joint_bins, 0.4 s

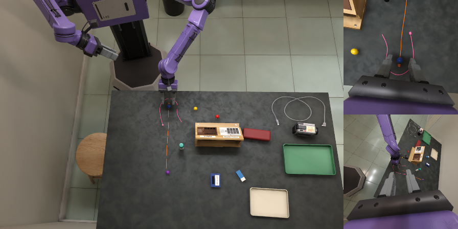R joints 170 10 24 91 45 -67 91, 502 -11 428, 21 69 -69, 83 25 50, 30. L joints -67 137 -129 103 61 47 42, 611 181 63, 53 -14 -84, -26 -97 0, 45. Torso joints 689. Base. Camera 1164 179 1447, -32 0 -95, 18 98 -6

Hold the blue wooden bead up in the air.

127 128 128 129 128 130 126 83 128 130 126 127 128 125 130 123 120 128 128 128
